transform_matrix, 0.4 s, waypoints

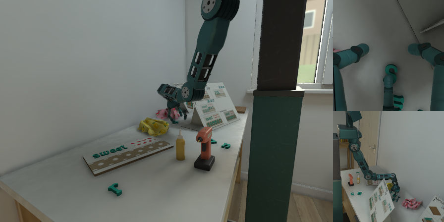R 435 -280 36, -22 -31 -92, -35 91 -23, 75, tips 0 -46 152, 40 23 152, -39 23 152. Base. Camera -142 619 287, 60 -78 -19, -80 -61 -3
matrix: -0.911 -0.348 -0.220 0.435 -0.272 0.910 -0.314 -0.280 0.310 -0.226 -0.923 0.036; gripper: 0.075; thumb: 0.000 -0.046 0.152; index: 0.040 0.023 0.152; middle: -0.039 0.023 0.152
base: 0.000 0.000 0.000

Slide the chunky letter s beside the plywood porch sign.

matrix: -0.830 -0.510 -0.226 0.427 -0.444 0.849 -0.286 -0.252 0.338 -0.137 -0.931 0.032; gripper: 0.081; thumb: 0.000 -0.045 0.151; middle: -0.047 0.026 0.153
